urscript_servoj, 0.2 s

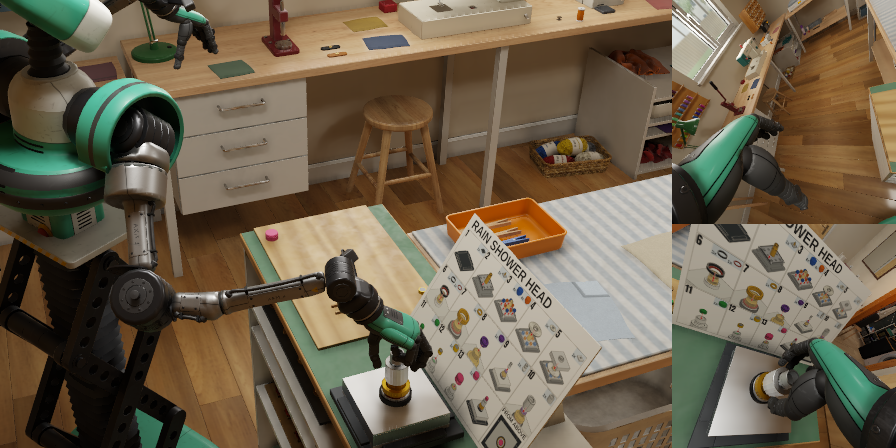R joints -42 27 69 101 48 -65 3, 125 -707 134, -2 1 -100, 63 -78 -2, 50, tips 15 14 125, 24 79 126, 7 79 125, -10 40 65, -21 39 58. L joints 77 36 -53 117 54 -108 62, 453 88 404, 0 0 -100, -100 0 0, 96, tips 15 12 123, 21 -106 124, 4 -106 125, -13 -107 122, -28 -104 102. Torso joints 390. Base. Camera -844 -1313 1189, 66 50 -56, 61 -80 0
servoj([-0.7395, 0.4748, 1.2126, 1.7575, 0.8431, -1.1411, 0.0523]) # right
rq_move(123) # right
set_thumb([0.015, 0.014, 0.125]) # right
set_index([0.024, 0.079, 0.126]) # right
set_middle([0.007, 0.079, 0.125]) # right
set_ring([-0.010, 0.040, 0.065]) # right
set_little([-0.021, 0.039, 0.058]) # right
servoj([1.3364, 0.6199, -0.9180, 2.0391, 0.9467, -1.8819, 1.0769]) # left
rq_move(0) # left
set_thumb([0.015, 0.012, 0.123]) # left
set_index([0.021, -0.106, 0.124]) # left
set_middle([0.004, -0.106, 0.125]) # left
set_ring([-0.013, -0.107, 0.122]) # left
set_little([-0.028, -0.104, 0.102]) # left
set_torso([0.390])
set_base([0.000, 0.000, 0.0000])

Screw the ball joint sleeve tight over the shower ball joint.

servoj([-0.7867, 0.5689, 1.2566, 1.5527, 1.2911, -1.1635, -0.6092]) # right
rq_move(122) # right
set_ring([-0.010, 0.040, 0.066]) # right
set_little([-0.021, 0.039, 0.059]) # right
servoj([1.3369, 0.6189, -0.9189, 2.0377, 0.9459, -1.8817, 1.0765]) # left
set_base([0.000, 0.000, 0.0003])
